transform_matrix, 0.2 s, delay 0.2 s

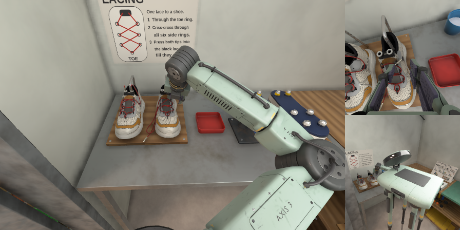R 738 -191 158, 57 -12 -81, -41 -90 -16, 37. Base. Head -17 41. Camera 236 -25 522, 72 -22 -66, -29 -96 0
matrix: 0.708 -0.413 0.573 0.738 -0.430 -0.896 -0.116 -0.191 0.561 -0.164 -0.811 0.158; gripper: 0.037
base: 0.000 0.000 0.000
head: -0.299 0.722

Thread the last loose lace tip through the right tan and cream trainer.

matrix: 0.365 -0.718 0.593 0.741 -0.880 -0.473 -0.030 -0.198 0.302 -0.511 -0.805 0.157; gripper: 0.022
